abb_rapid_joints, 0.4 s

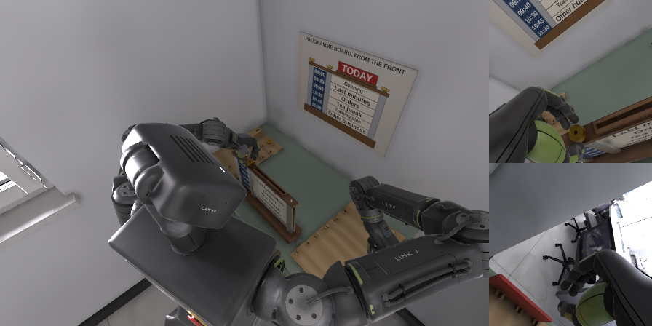R joints 102 45 -129 105 -82 104 -23, 334 -329 140, -38 5 -92, -32 -95 8, 13, tips 15 33 124, 24 61 125, 6 60 125, -10 40 66, -21 39 60. L joints 74 53 -69 132 56 -86 63, 425 154 257, -1 0 -100, -98 19 1, 26, tips 15 -26 124, 24 -68 125, 6 -67 125, -10 -40 65, -22 -40 57. Torso joints 430. Base. Camera -80 -245 939, 52 44 -73, 53 -84 -12
T_ROB_R: MoveAbsJ [101.7,44.8,-129.5,104.7,-82.2,103.8,-22.6], vmax, fine, tool0;
T_ROB_R: g_MoveTo 12.7;
T_ROB_R: Set_thumb [15.1,32.9,124.1];
T_ROB_R: Set_index [23.8,60.9,125.1];
T_ROB_R: Set_middle [6.2,60.4,125.5];
T_ROB_R: Set_ring [-9.8,40.1,66.2];
T_ROB_R: Set_little [-21.5,39.2,60.0];
T_ROB_L: MoveAbsJ [74.3,53.2,-68.6,131.7,55.8,-86.2,62.9], vmax, fine, tool0;
T_ROB_L: g_MoveTo 26.5;
T_ROB_L: Set_thumb [15.4,-26.1,123.8];
T_ROB_L: Set_index [23.7,-67.8,125.1];
T_ROB_L: Set_middle [5.9,-67.4,124.9];
T_ROB_L: Set_ring [-9.7,-40.5,64.7];
T_ROB_L: Set_little [-21.6,-40.2,57.2];
Set_torso [429.9];
Set_base [0.0,0.0,0.0];

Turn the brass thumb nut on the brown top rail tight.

T_ROB_R: MoveAbsJ [102.0,45.0,-129.4,105.1,-82.1,104.0,-22.4], vmax, fine, tool0;
T_ROB_R: Set_thumb [15.2,32.6,124.2];
T_ROB_R: Set_index [23.7,61.5,125.5];
T_ROB_R: Set_middle [6.2,60.6,125.6];
T_ROB_R: Set_ring [-9.8,40.2,65.8];
T_ROB_R: Set_little [-21.3,39.2,60.1];
T_ROB_L: MoveAbsJ [85.4,39.3,-82.7,128.1,55.0,-111.4,109.5], vmax, fine, tool0;
T_ROB_L: g_MoveTo 19.8;
T_ROB_L: Set_thumb [15.5,-31.5,122.8];
T_ROB_L: Set_index [23.7,-64.0,124.1];
T_ROB_L: Set_middle [5.9,-63.7,123.9];
T_ROB_L: Set_ring [-9.8,-40.5,65.0];
T_ROB_L: Set_little [-20.7,-39.5,59.4];
Set_torso [428.1];
Set_base [0.1,0.0,0.0];
